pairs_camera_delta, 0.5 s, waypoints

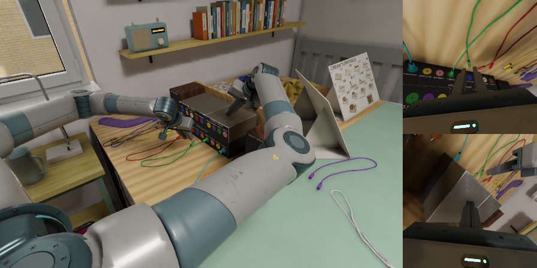R 117 -93 925, -35 37 86, -84 -53 -11, 0. L -61 13 995, 26 40 88, -93 -14 34, 21. Base. Camera 595, -7 -85 -53

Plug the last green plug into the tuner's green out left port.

R: position x=-1 y=+17 z=+12 rotation rx=-1.7 ry=+0.4 rz=-0.5 grip=+7 | L: position x=+10 y=+28 z=+40 rotation rx=+0.0 ry=+0.1 rz=+0.1 | base forward=+0 left=+0 turn_left=+0.0
